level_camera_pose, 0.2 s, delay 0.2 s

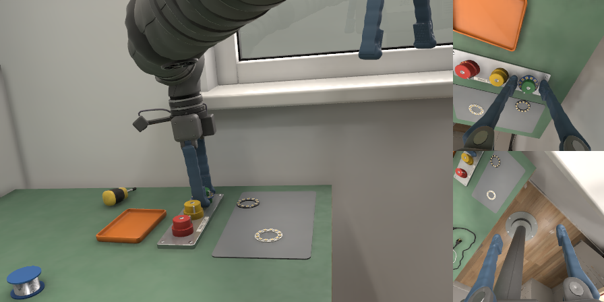R 250 59 701, 0 100 0, 79 0 61, 124. L -75 318 849, 7 100 -4, 12 3 99, 51. Camera 344, -3 27 96, 100 9 0
R562515425500600500579500561124 L481580462507600496512503599051

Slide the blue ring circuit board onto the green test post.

L481580462507600496512503599057
